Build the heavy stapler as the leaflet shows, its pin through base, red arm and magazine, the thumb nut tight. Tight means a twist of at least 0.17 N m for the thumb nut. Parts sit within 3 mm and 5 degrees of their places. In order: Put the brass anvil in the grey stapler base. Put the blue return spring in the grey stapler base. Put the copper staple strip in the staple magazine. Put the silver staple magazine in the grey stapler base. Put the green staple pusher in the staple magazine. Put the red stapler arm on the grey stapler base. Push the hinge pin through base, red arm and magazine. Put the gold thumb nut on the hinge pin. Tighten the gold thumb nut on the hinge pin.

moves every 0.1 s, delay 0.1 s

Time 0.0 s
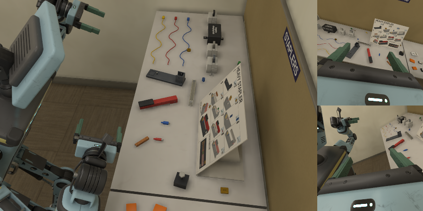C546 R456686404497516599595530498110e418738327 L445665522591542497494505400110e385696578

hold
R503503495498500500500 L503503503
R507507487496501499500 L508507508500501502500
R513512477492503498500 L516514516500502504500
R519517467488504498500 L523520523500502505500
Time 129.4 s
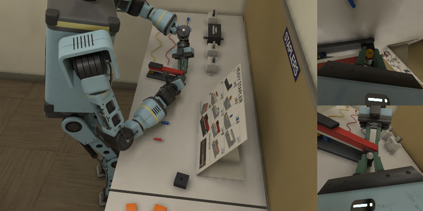C546 R529760548534526590578439488020e461745439 L534763559500561421585459468023e468702632

L500499500489500472500
L500499500490500473500
L500499501491500474500
L500499501491500475500
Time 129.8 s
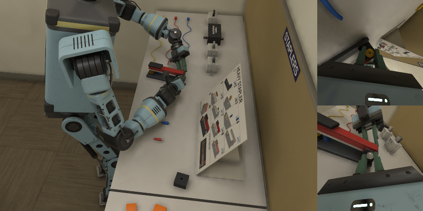C546 R529760548534526590578439488020e461745439 L535762559520544412562425477024e456712634

L500500501493499480500
L500500501496499486511
L500501501500500496500
L500501500503500508500
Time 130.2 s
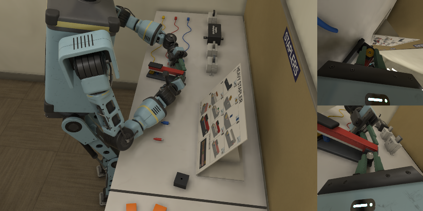C546 R529760548534526590578439488020e461745439 L535761559532527409537408486028e449720631

L500501500506501517500
L499502500507501522500
L499501501509500524500
L499501501509500525500
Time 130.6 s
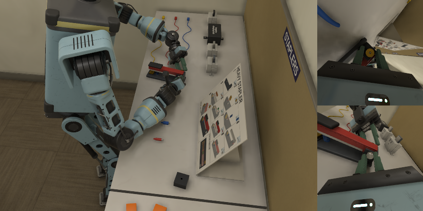C546 R529760548534526590578439488020e461745439 L535762559524539411556420479034e454714634

L499501501510501526500
L498502500510501526500
L499501500510500527500
L499501500510500527500
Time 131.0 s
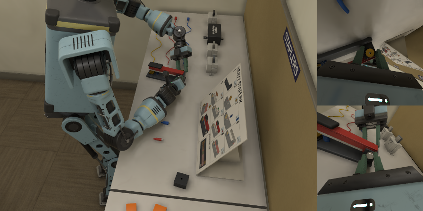C546 R529760548534526590578439488020e461745439 L534762559504558418581450469034e465704633

L499500500511500527500
L498500501510500527500
L498500500510500526500
L498500500510500525500
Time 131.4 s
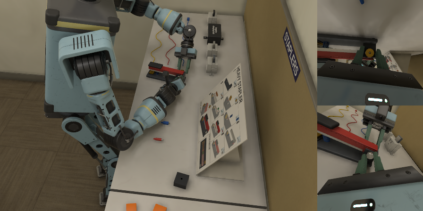C546 R529760548534526590578439488020e461745439 L534763560479566428593492465034e478698624

L499499500508500520500
L499500500505500515500
hold
L500501500501501502500
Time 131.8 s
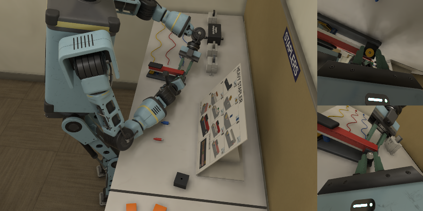C546 R529760548534526590578439488020e461745439 L533762560459565436591525466034e487697611

hold
L500500499500500500500
hold
L500500500499500499466
